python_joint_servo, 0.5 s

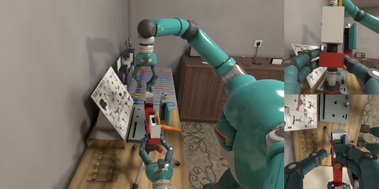R joints 150 57 -102 84 -52 93 46, 494 -115 391, 0 0 -100, -99 -13 0, 15, tips 0 -18 145, 12 14 145, -12 15 146. L joints 95 83 -109 114 54 64 109, 444 122 277, 18 -92 34, -98 -19 0, 35, tips 0 27 145, 12 -26 146, -12 -25 146. Torso joints 420. Base. Camera 453 655 747, 6 -88 -47, -100 -8 1
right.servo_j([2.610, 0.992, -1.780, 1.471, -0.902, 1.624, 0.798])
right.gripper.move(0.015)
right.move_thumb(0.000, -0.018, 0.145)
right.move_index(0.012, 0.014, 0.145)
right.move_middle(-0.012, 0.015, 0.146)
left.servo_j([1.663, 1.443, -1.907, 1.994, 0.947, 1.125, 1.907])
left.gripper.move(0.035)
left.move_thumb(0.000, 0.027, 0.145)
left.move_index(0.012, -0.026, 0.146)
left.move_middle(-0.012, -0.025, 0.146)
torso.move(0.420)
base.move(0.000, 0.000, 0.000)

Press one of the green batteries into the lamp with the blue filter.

right.servo_j([2.597, 0.997, -1.783, 1.489, -0.910, 1.605, 0.804])
right.gripper.move(0.023)
right.move_index(0.012, 0.024, 0.149)
right.move_middle(-0.012, 0.021, 0.149)
left.servo_j([1.658, 1.436, -1.906, 1.990, 0.954, 1.117, 1.903])
left.gripper.move(0.021)
left.move_thumb(0.000, -0.008, 0.129)
left.move_index(0.012, 0.001, 0.136)
left.move_middle(-0.012, 0.004, 0.133)
torso.move(0.419)
